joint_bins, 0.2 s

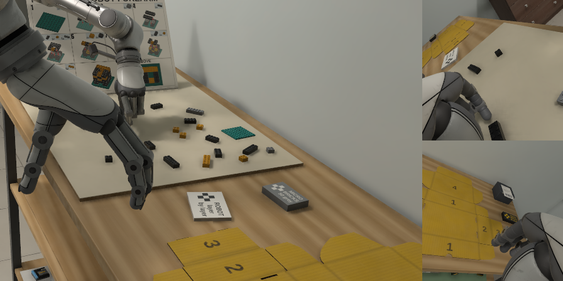R joints 60 110 -47 117 -86 61 -148, 492 -399 280, 0 0 -100, 100 0 0, 104, tips 9 -10 133, 25 112 135, 7 113 135, -11 113 131. L joints -8 90 -6 121 115 -52 -56, 422 433 26, 0 -2 -100, -32 95 -2, 33, tips 14 -17 125, 16 -85 127, 6 -47 80, -11 -44 71. Torso joints 670. Base. Camera 619 -997 598, 2 92 -39, 100 2 8

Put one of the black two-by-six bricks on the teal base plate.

128 128 128 128 128 128 128 255 128 128 128 128 128 128 128 128 128 128 128 128 130 125 125 127 125 128 128 82 128 128 128 128 128 128 128 128 128 128 128 128 128 128 128 128
